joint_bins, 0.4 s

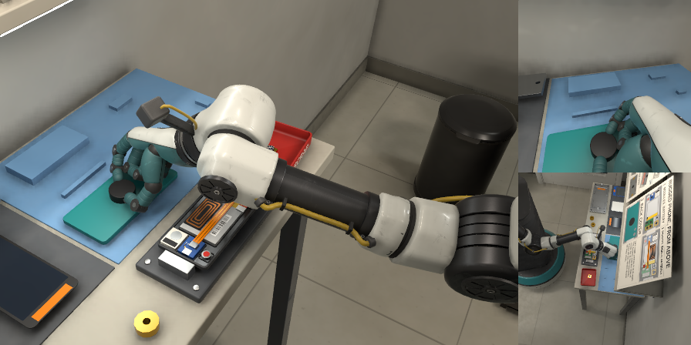R joints 19 18 88 7 -57 63, 599 -357 13, 44 37 -82, 64 -77 0, 18, tips 17 23 107, 17 69 108, 6 44 65, -10 41 57, -21 40 52. Torso joints 356. Base. Camera 352 128 548, 9 -72 -68, -98 -17 5

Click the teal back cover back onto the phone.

106 142 180 135 98 142 8 128 128 128 128 128 128 128 129 128 127 129 127 128 129 127 128 128 128 128
